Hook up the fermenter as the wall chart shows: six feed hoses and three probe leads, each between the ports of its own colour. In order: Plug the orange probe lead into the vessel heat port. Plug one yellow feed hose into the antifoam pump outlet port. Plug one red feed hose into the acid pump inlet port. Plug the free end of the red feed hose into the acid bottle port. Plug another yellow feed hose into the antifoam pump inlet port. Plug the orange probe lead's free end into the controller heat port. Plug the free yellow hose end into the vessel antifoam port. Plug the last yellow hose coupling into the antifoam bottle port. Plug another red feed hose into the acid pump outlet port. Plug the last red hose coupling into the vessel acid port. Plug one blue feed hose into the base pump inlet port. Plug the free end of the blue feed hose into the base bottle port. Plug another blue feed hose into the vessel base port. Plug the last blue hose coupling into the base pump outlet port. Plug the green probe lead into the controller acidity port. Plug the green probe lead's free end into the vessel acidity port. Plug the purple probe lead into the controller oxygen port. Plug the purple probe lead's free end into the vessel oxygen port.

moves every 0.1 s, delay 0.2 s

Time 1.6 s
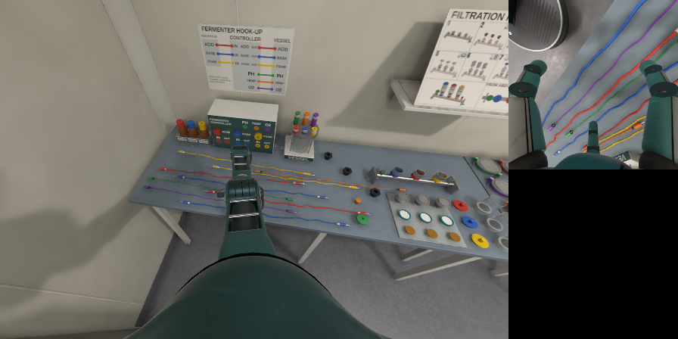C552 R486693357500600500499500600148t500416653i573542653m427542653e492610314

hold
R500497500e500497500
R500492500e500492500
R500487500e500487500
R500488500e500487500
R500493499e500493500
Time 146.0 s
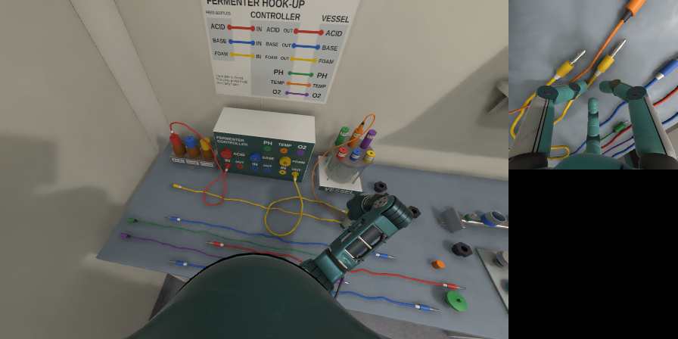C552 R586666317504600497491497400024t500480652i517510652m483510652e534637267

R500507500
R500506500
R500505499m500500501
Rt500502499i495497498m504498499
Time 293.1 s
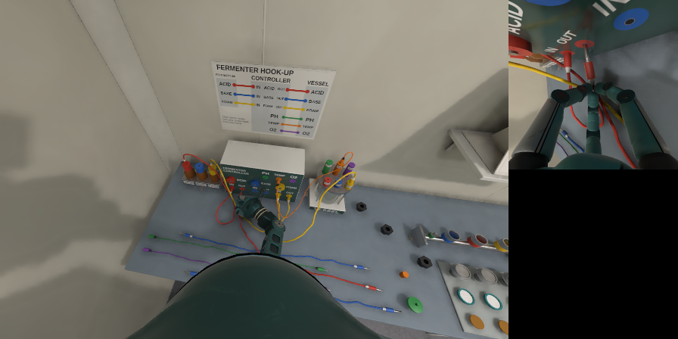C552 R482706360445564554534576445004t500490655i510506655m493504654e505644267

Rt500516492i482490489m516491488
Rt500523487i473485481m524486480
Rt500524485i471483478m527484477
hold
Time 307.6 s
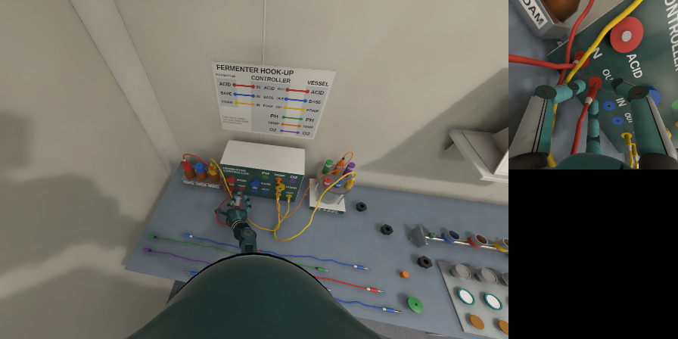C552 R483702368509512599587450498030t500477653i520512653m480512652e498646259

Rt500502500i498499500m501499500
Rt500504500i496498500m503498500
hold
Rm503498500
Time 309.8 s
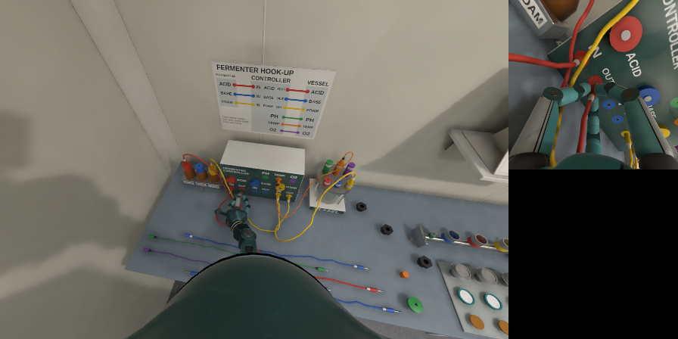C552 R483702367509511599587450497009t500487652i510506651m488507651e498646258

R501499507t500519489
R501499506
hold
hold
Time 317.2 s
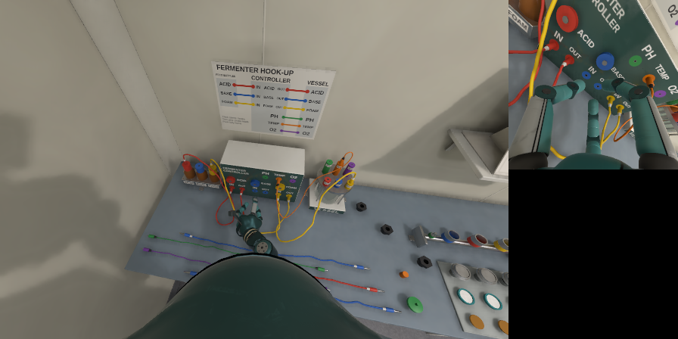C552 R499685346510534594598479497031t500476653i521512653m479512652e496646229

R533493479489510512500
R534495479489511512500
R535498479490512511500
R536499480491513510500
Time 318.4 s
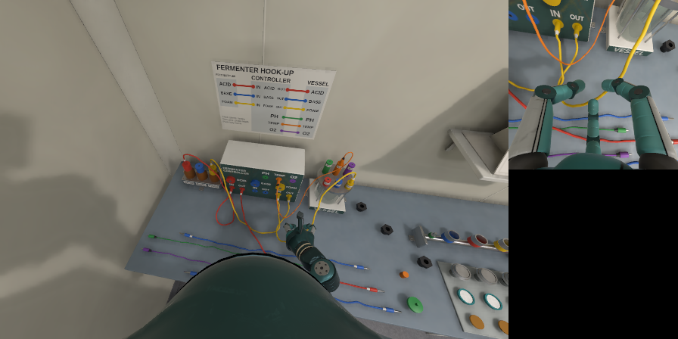C552 R545683317522576561583518448031t500476653i521512653m479512652e491647239

R539504478492515508500
R539504478493515508500
R539504477493516508500
R538503476492515508500
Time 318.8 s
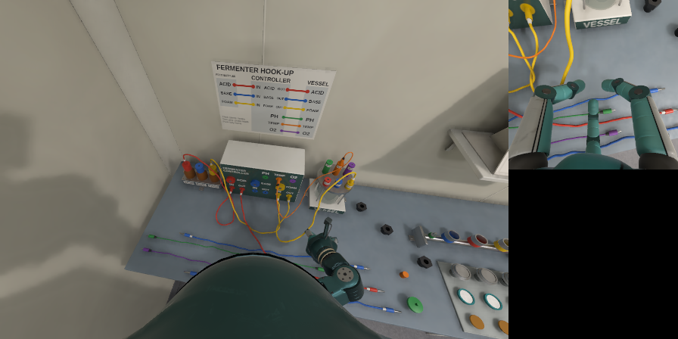C552 R563685307524585546566521428031t500476653i521512653m479512652e500648244

R538503476492515508500
R538503476492515508500
R537504475492515508500
R536505475492515509500
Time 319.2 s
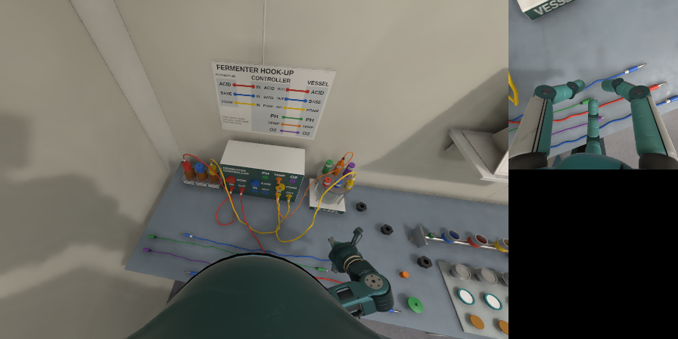C552 R580687296521593531545519413031t500476653i521512653m479512652e512647247

R535507475493515509500
R534510476493514509500
R533514477493514509500
R531518478492514508500
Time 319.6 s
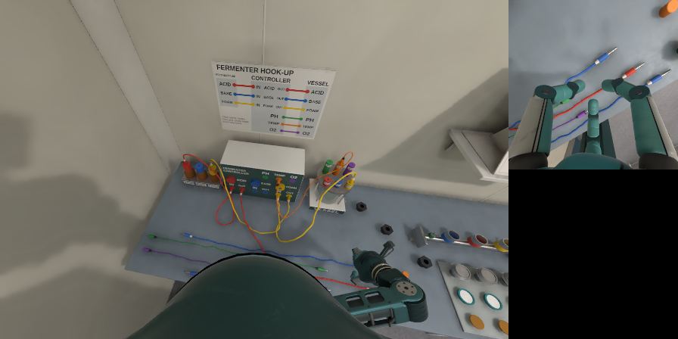C552 R594689286514597518525514404031t500476653i521512653m479512652e527643248

R527521480493513507500
R520520483494511505500
R512515488495508503500
hold
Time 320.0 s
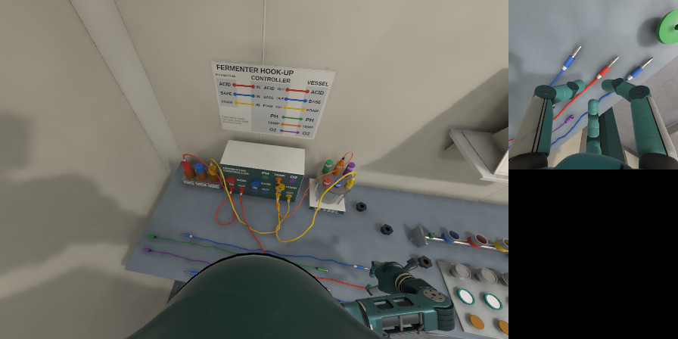C552 R607696275503600505502505400031t500476653i521512653m479512652e542636248

R500501499
hold
hold
R500509501
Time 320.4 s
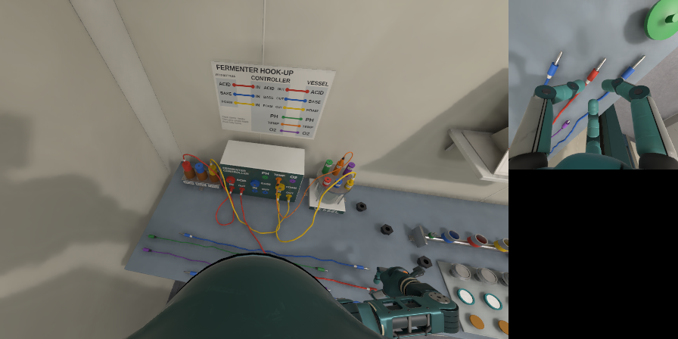C552 R612701271498600500492500400031t500476653i521512653m479512652e546633248

R500518501500499500500
R500521501500499499500
R500520501501499499500
R499517501
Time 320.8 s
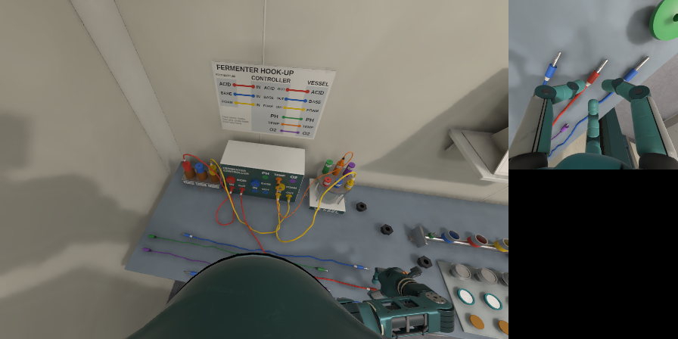C552 R612704271499600500493500400031t500476653i521512653m479512652e547633248

R500513500
R500510500
R499508500
hold
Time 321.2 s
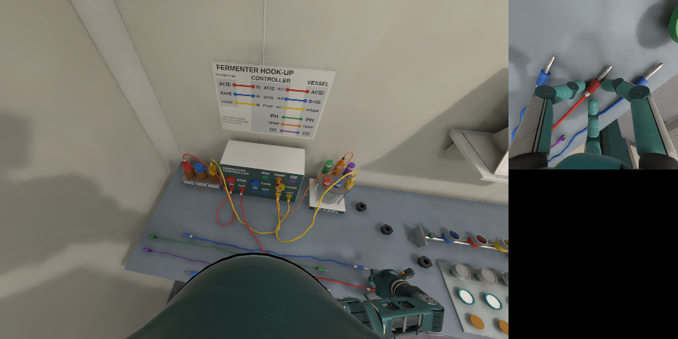C552 R612713272499600501494501400031t500476653i521512653m479512652e550631248

Rt500505500i496498500m504498500
hold
Rt500506499
R498505499t500505500i496498501m504498501
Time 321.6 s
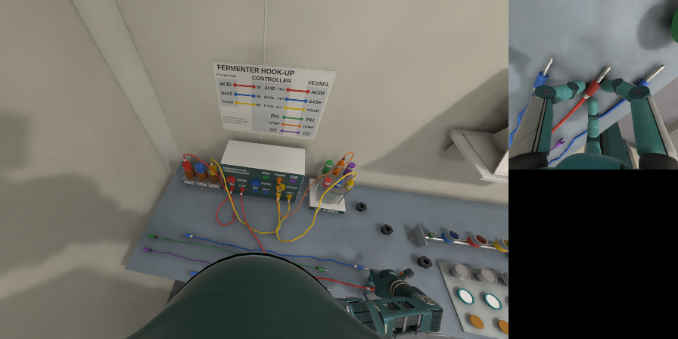C552 R613714272500600501494501400029t500477653i520511652m480512652e551630248

Rt500505500
Rt500499500i501501500m503498500
Rm505497500
Rt500507497i493496497m506496497
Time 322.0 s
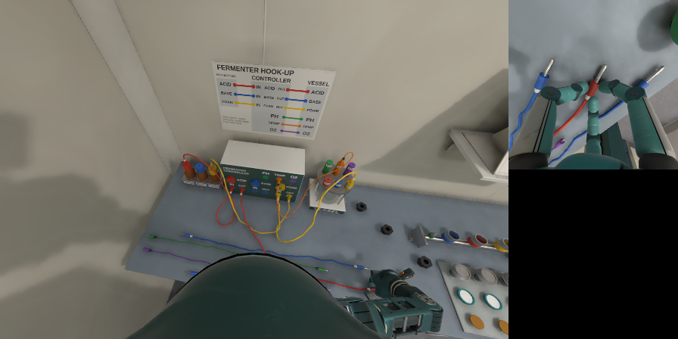C552 R613713272500600501494501400019t500483653i516509653m485509653e551630248

Rt500513495i485491493m512493494
R499505500499500500500t500518492i480488489m515491490
R499502499t500516493m516491490
R499496499i485491491
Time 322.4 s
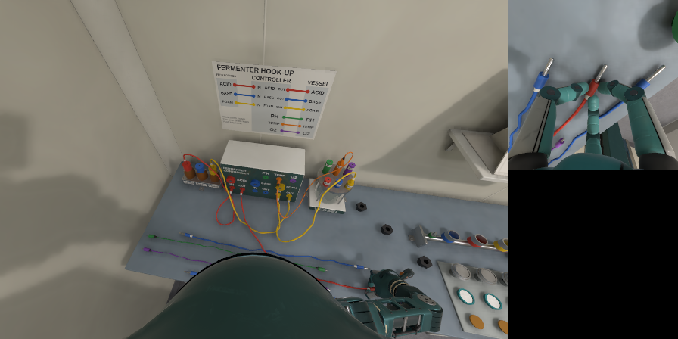C552 R612714272500600501494501400015t500483652i514508651m488507652e551630248

R499488500
R500478500t500515493i490494494m510494494
R499479500t500513494i493496496m507496496
R499489499t500514494i492495495m508495495
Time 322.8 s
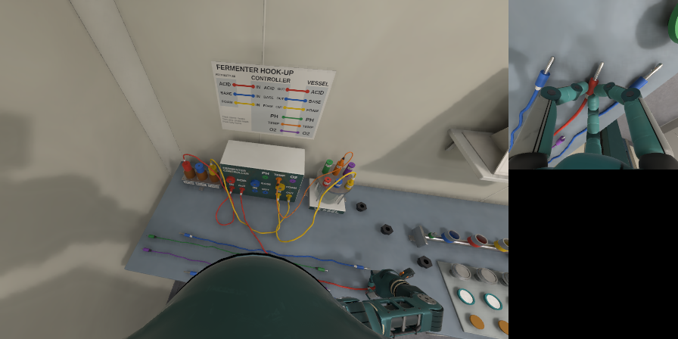C552 R612711272500600500494500400008t500482653i509505649m491505650e548632248

Rt500513494i493496496m507496495
hold
hold
hold
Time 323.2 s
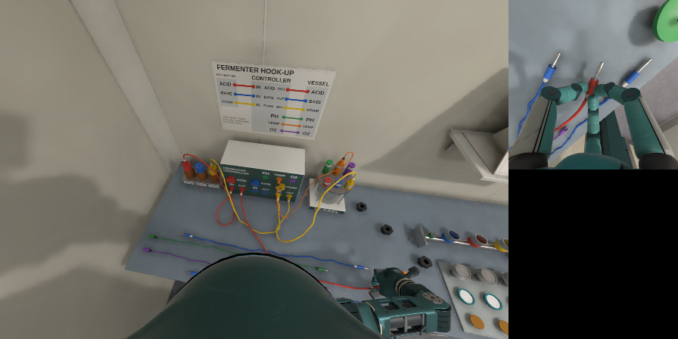C552 R612706271500600500494500400009t500482653i509505649m491505650e547633248

R498496504497496499500t500515493i491495494m509495494
R496492507493492498500t500517492i488493493m512493493
R495489510490490497500i488493492
R494487512488488496500
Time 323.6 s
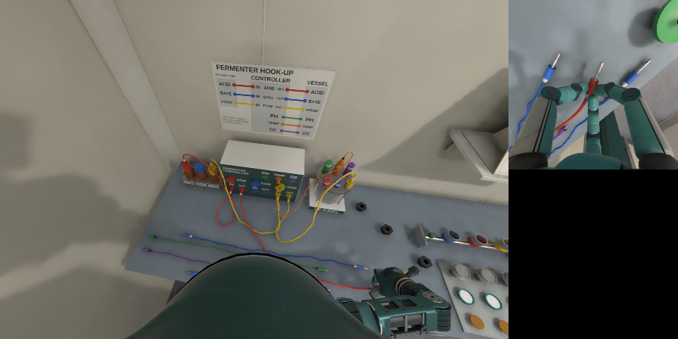C552 R611705272500600498496498400009t500482653i509505649m491505649e546633249

R494485513488487495500m512493492
R494484514488487495500
R494484513488487495500
R493485513488487495500
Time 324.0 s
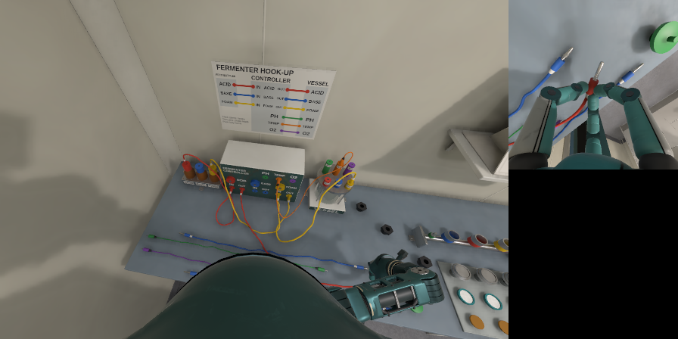C552 R609699276508598483513482403008t500482653i508505649m492505649e543635254

R493484513487487495500
R494484513487487495500
R494485512488487495500
R494485511488487495500
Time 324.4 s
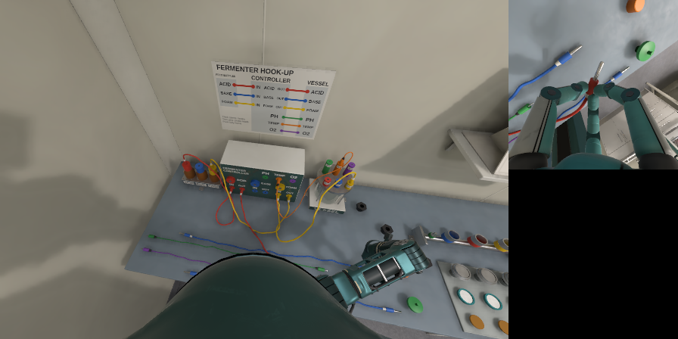C552 R607692282521592467530462412008t500482653i508505649m492505649e539636260

R494485511487487495500
R494485510487487495500
R494485510488487495500
R494486509488487494500
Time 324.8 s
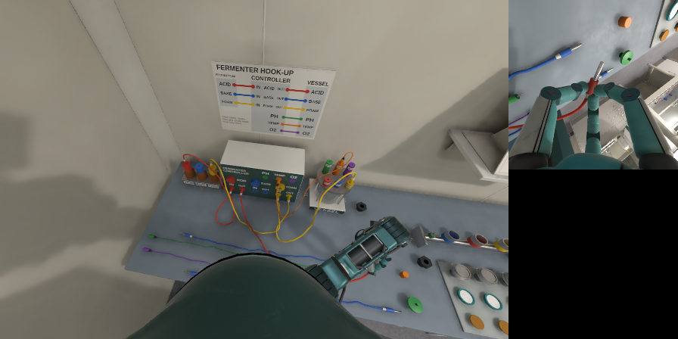C552 R605685287536582456542444429008t500482653i508505649m492505649e535637265

R494486508487487494500
R494486508487488495500
R495485509487488495500
R496486508487487494500
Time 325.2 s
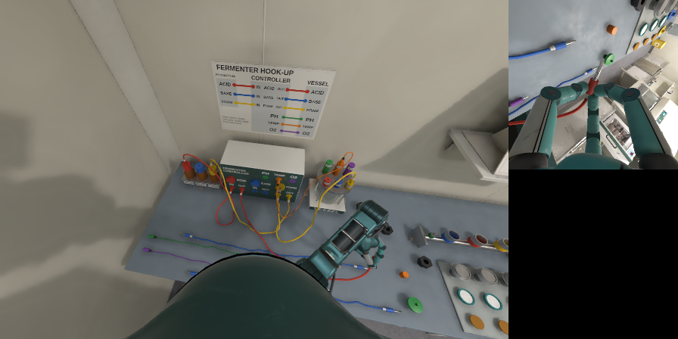C552 R603678290552570451549428450008t500482653i508505649m492505649e531638269

R496486508487487494500
R496486508487488495500
R496485509487488495500t500518491i488493492m511494493
R497485510487487495500
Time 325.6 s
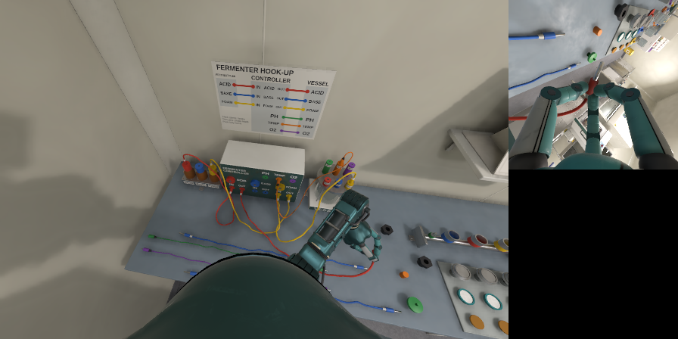C552 R601672294567555450549417475008t500482653i508505649m492505649e526638272

R496485511488487495500
R496484511488487495500
R495484512487487495500
R494484513487487496500
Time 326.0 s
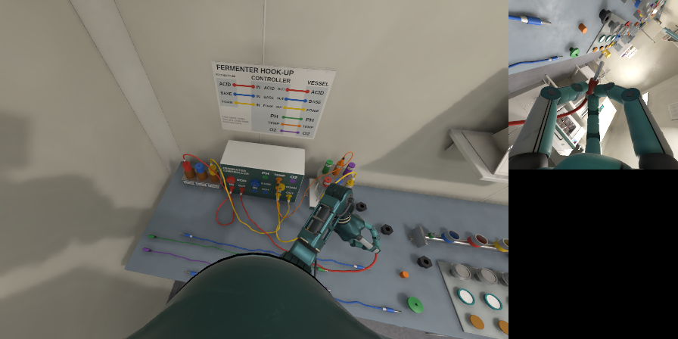C552 R600664299580540456545411501008t500482653i508505649m492505649e522639273

R494483514487488496500
R493482515487488495500
R492482517487487495500
R491482518486487496500t500519491i487492491m512493493
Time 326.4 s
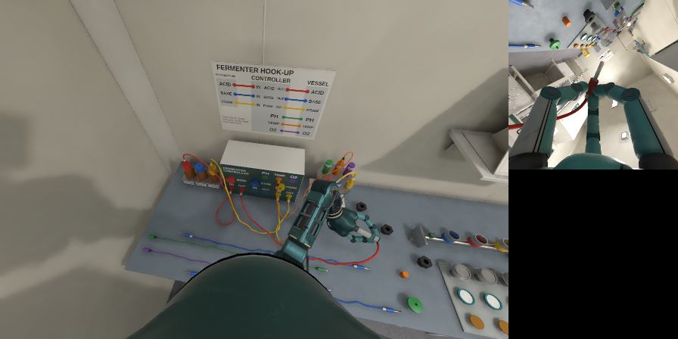C552 R598657305590527466537411527008t500482653i508505649m492505649e518640274

R489481518486487496500t500518491i488492492m510494494
R488480519487488495500i488492492
R486481521487488495500t500519491i487492491m512493493
R485481523487487496500t500518491i488492491m510494493
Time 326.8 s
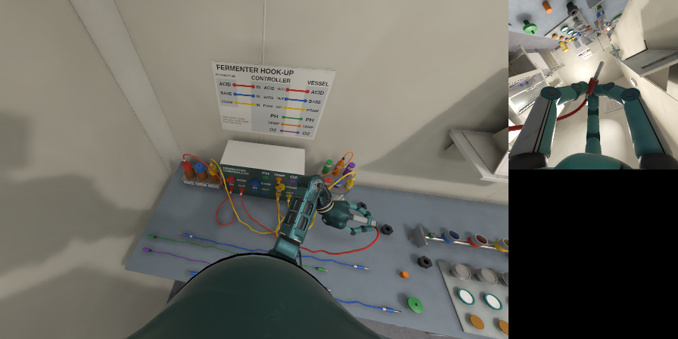C552 R594648313597515481523417551008t500482653i508505649m492505649e514640275

R483481524486487496500
R482481524486488495500i488492492
R481482526487488495500
R480483528487488495500
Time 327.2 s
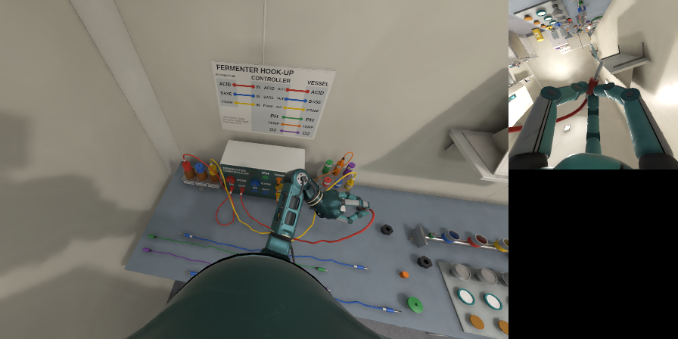C552 R587639323600507498506428570008t500482653i508505649m492505649e510640277

R480486529486489495500
R482490531486489495500
R484494533486488494500
R486499535486488494500
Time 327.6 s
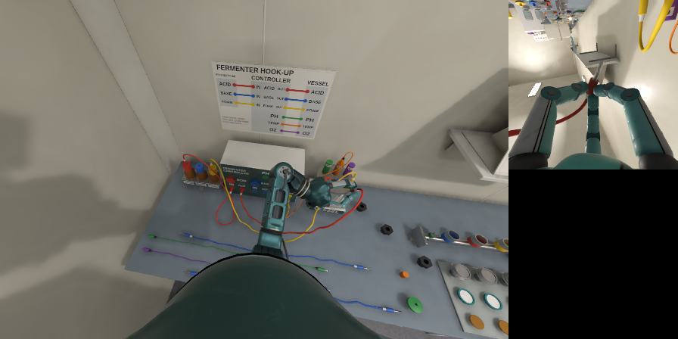C552 R579632336599501515488445582008t500482653i508505650m492505649e507639280

R490507537487488495500i488492491m510494494
R494516537487488496500
R500526535487488497500t500519490i487491490m511493493
R504533531488488498500t500521488i485490488m513492491
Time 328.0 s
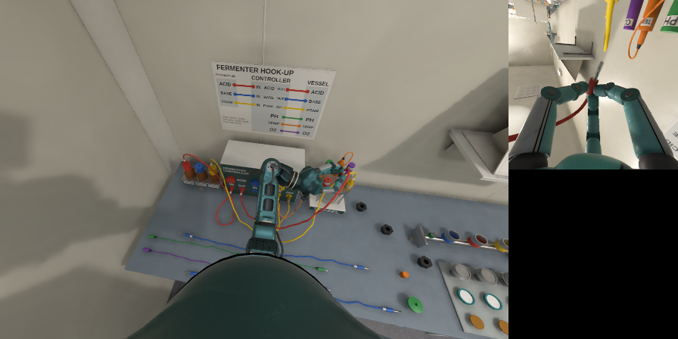C552 R573632352595498532469465588008t500482653i508505649m492505649e504637284

R507533522491491500500t500523487i482488486m516490489
R507529514493493502500t500524487i481488485m517490489
R504517507i481488485
Ri481488485m516490489
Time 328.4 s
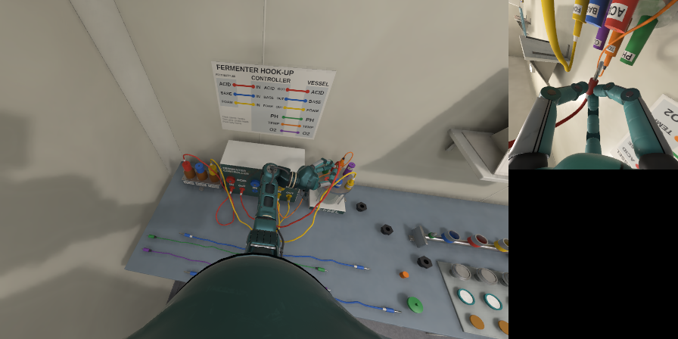C552 R573643365589501546455480587008t500482653i508505649m492505649e505635289

R500500499t500521489i484489488m513492491
Rt500518491i488492491m509494494
Ri488491491m509494494
Ri488491491m509494494
